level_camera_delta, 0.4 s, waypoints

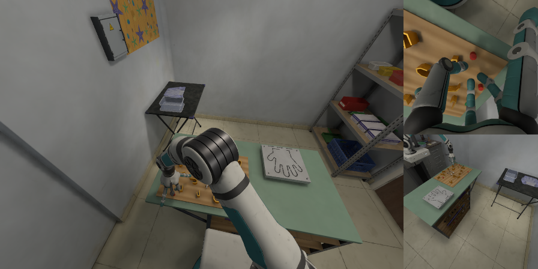R -166 813 402, 0 100 0, -78 0 63, 28, tips 0 -22 146, 109 -35 132, 13 18 147, -13 18 147, -109 -35 132. Base. Head 11 44. Camera 1713, 0 70 72, 100 0 0

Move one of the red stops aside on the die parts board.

R498528484t500500500i504499496m501500500r500500500l496499496 B500500500
